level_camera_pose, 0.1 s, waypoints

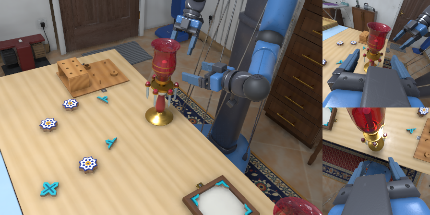R 120 589 1066, -24 86 -44, -88 0 47, 70. L 155 545 843, -69 24 68, 70 1 71, 94. Base. Camera 843, 5 64 76, 100 -7 0
R530647517476586456412500547070 L539636461431524568570501571094 B500500500

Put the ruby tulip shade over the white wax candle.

done
